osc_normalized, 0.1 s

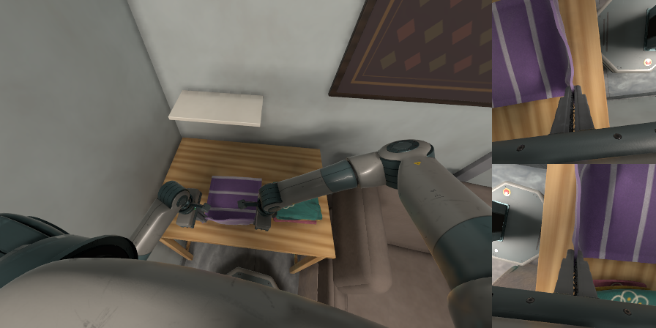R 387 40 95, 1 14 -99, 99 13 3, 3. L 343 256 103, 11 -13 -99, -99 -13 -9, 3. Base. Head 14 54. Camera 125 19 870, 56 14 -81, 25 -97 0

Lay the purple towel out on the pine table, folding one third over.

[0.033, 0.006, 0.004, -0.002, 0.047, 0.001, 1.00, 0.039, 0.006, 0.005, -0.003, 0.054, 0.001, 0.91, 0.000, 0.000, 0.000, 0.000, 0.000]
